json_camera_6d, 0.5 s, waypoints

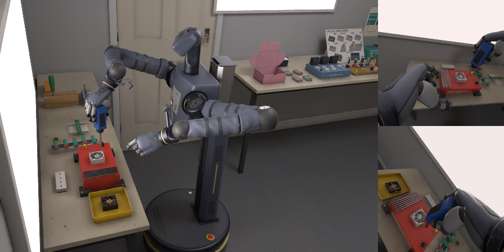R -386 -29 1518, -13 88 47, -66 28 -70, 35, tips 20 17 124, 20 67 126, 3 67 126, -12 54 120, -28 60 109. L -203 75 1429, -43 27 86, 84 -22 49, 50, tips 15 -2 124, 15 -91 125, 6 -43 74, -10 -40 66, -21 -39 60. Camera 1041, 7 -86 -51
{"right": {"position": [-0.386, -0.029, 1.518], "rotation": [0.744, 0.396, -0.538, -0.655, 0.278, -0.702], "gripper": 0.035, "thumb": [0.020, 0.017, 0.124], "index": [0.020, 0.067, 0.126], "middle": [0.003, 0.067, 0.126], "ring": [-0.012, 0.054, 0.120], "little": [-0.028, 0.060, 0.109]}, "left": {"position": [-0.203, 0.075, 1.429], "rotation": [-0.319, -0.939, 0.129, 0.843, -0.219, 0.491], "gripper": 0.050, "thumb": [0.015, -0.002, 0.124], "index": [0.015, -0.091, 0.125], "middle": [0.006, -0.043, 0.074], "ring": [-0.010, -0.040, 0.066], "little": [-0.021, -0.039, 0.060]}}

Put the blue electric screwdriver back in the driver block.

{"right": {"position": [-0.406, -0.009, 1.479], "rotation": [0.508, 0.484, -0.713, -0.852, 0.158, -0.500], "gripper": 0.020, "thumb": [0.020, 0.058, 0.110], "index": [0.020, 0.041, 0.117], "middle": [0.004, 0.052, 0.121], "ring": [-0.012, 0.055, 0.120], "little": [-0.028, 0.060, 0.109]}, "left": {"position": [-0.204, 0.077, 1.429], "rotation": [-0.319, -0.939, 0.128, 0.844, -0.220, 0.490], "gripper": 0.050, "thumb": [0.015, -0.002, 0.124], "index": [0.015, -0.091, 0.125], "middle": [0.006, -0.043, 0.074], "ring": [-0.010, -0.040, 0.066], "little": [-0.021, -0.039, 0.060]}}
